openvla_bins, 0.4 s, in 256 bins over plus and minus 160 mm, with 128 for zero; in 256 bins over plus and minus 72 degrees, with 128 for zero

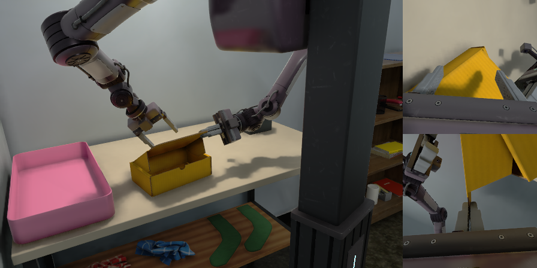R 8 -2 1036, -81 23 -54, 36 92 -14, 2. L -132 9 1110, 54 62 56, 82 -53 -20, 91. Base. Camera 500, -5 -94 -33

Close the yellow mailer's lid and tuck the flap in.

128 128 128 129 128 129 9 135 154 136 129 130 128 212 128 128 128
